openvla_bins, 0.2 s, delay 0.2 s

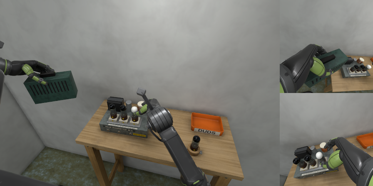R 3 74 681, -59 27 76, 61 -47 64, 50, tips 15 15 124, 24 79 126, 6 80 125, -10 40 66, -21 39 60. L -400 -66 665, 72 56 41, 0 59 -81, 60, tips 15 -10 125, 20 -86 125, 4 -84 125, -13 -82 122, -27 -85 110. Base. Camera 1443, -3 -82 -58

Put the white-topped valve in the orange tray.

122 131 136 128 128 128 132 128 128 128 128 128 128 128 128 128 128 128 128 128 128 128 128 128 128 128 128 128 121 128 128 128 128 128 128 128 128 128 128 128 128 128 128 128 128 128 128
